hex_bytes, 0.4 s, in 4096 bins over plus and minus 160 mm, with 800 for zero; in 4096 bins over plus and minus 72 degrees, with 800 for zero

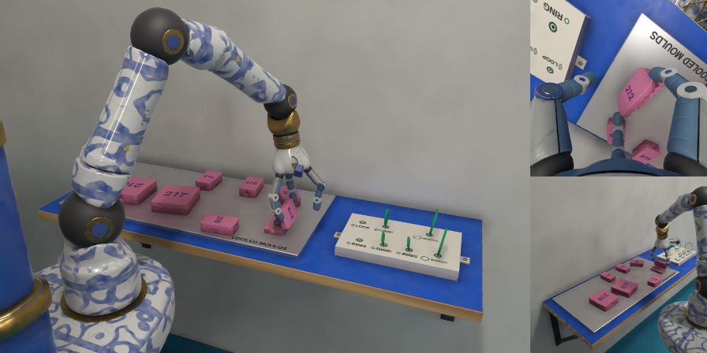R 78 517 1021, 18 98 -7, -92 19 34, 87, tips 0 -44 146, 49 27 147, -48 26 147. Base. Camera 584, 0 40 92, 100 0 0

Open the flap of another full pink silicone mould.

7FF7698537657FD800695800800800800800800800800800800800800
